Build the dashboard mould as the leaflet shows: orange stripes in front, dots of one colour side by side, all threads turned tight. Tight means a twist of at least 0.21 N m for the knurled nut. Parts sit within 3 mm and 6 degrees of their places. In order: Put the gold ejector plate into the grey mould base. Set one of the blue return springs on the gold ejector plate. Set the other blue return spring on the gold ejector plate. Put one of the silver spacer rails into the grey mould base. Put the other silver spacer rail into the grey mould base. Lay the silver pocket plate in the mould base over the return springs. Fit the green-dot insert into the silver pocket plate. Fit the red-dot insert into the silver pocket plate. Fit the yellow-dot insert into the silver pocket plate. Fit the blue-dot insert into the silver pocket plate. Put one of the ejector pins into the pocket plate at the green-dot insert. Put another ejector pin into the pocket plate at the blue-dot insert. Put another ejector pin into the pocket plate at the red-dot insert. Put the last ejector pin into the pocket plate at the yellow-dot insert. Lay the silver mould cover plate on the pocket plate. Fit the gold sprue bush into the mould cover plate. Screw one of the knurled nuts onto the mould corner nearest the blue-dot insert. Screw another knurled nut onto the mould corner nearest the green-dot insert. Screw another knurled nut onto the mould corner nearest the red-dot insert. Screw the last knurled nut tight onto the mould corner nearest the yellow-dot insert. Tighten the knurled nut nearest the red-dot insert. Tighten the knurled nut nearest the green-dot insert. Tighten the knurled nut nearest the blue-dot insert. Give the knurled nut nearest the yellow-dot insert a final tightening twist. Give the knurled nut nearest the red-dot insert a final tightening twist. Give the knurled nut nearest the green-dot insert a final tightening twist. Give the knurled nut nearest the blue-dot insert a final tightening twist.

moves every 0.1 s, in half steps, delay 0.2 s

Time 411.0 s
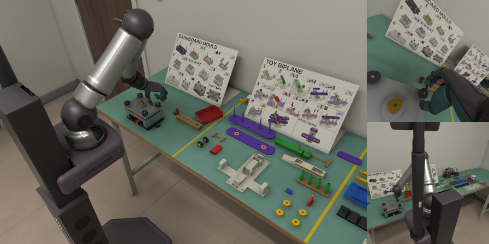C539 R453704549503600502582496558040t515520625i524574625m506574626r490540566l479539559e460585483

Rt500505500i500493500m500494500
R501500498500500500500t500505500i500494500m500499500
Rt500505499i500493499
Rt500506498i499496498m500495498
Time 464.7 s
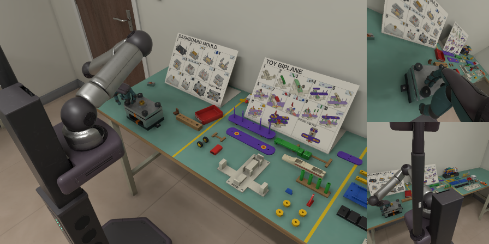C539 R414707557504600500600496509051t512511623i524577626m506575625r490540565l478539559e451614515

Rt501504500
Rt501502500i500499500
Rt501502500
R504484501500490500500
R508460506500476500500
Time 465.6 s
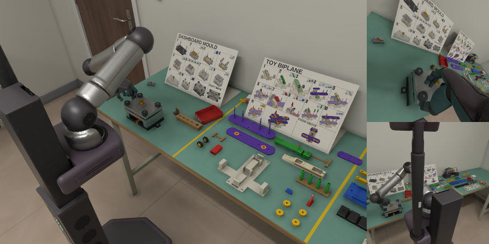C539 R416701560504600501596496526042t515519624i524575626m506575625r490540566l478539559e454609511

R562514561503410500500
R543532539502430501500
R521542518502454501500t500504500i500493499m500496500
R508540506
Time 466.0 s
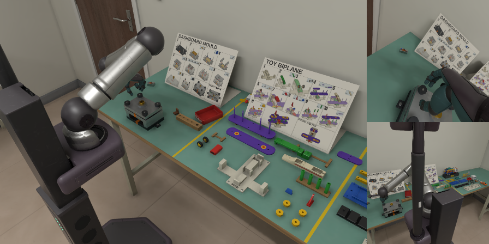C539 R427701571503600503570496571042t515519624i524575626m506575625r490540566l478539559e464605499

R502526501t500504500m500496500
Rt500503500i500496500m500496500
R500504497t500503500m500496500
Rt500503500i500496500m500496500
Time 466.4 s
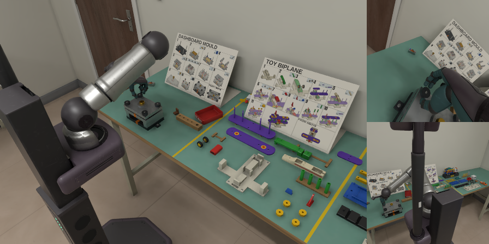C539 R429707572502600503559496581032t515523624i524568625m506571625r490540566l478539559e468609496

Rt500503500i500496500m500496500
Rt500504500i500496500m500496500
Ri500501500m500498500
Rt500508498i499497499m500497499r500500499
Rt501517495i499492497m500492497r500500497l501500497
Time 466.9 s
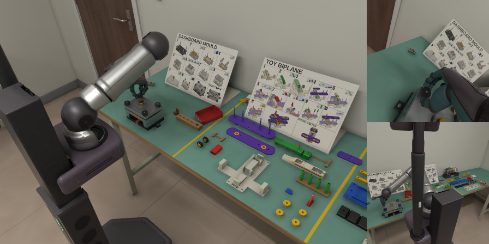C539 R429707572502600504559496581024t516526624i524564625m506566625r490540566l478539559e468609496

Rt502524492i498487496m499488495
Rr500500497
Rt501523492i498487496m500488495r500500497l501501498
R500498497501502498500m500488495l501501498
R500498497501514498500r500500497l500500498e493508512
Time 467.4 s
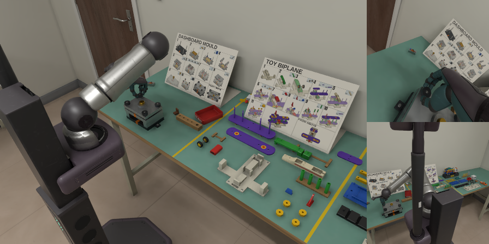C539 R429707572502600504559496580021t516529624i524563625m505565625r490540563l479539556e468609496

R500498497500528500500l500500498
R500498497500540500500r500501497l500500498
R500498497498544499500
R501498496498544499500t504523492i498489497r500501498l500501498
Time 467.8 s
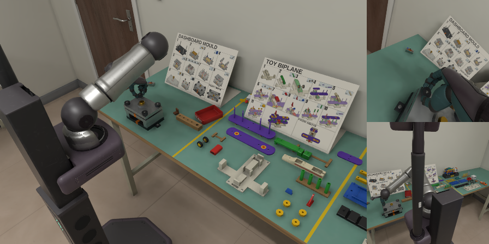C539 R428707573503600504566495575020t514529624i524562625m506565625r490540559l479540554e468610498

R501498496498542499500e479516532
R502498494500530500500
R502498494t508523492m499485494r499501499l500501499
hold
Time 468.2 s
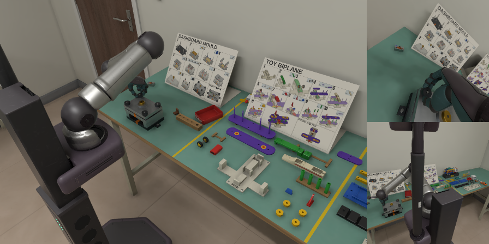C539 R428707573504600503582496556020t511529623i524561625m506566625r490541557l478541551e463612503

Rt510523492r500501499
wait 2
R502498494500512500500
R502498494500522500500t510523492m499484493r499501500
R502498494500530500500
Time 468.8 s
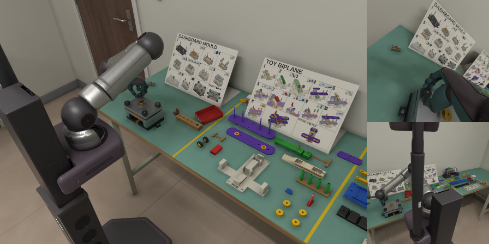C539 R428707573504600503585495553020t512529623i524561625m507567626r490542556l478542551e463613505

R503498492498532499500
R503498492498524499500
hold
Rt512523492m498482492
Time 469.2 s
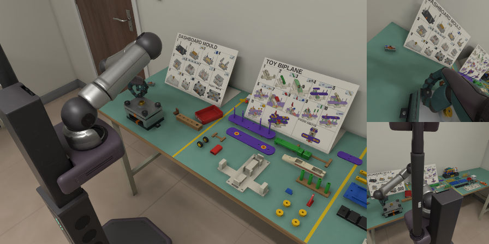C539 R428707573504600502591496542020t513529623i524560625m507567626r490543556l478542551e461614507

hold
hold
R503498492500496500500t506512497i498496498m499491497
R504498491500490500500t499500500i500499500m501500500
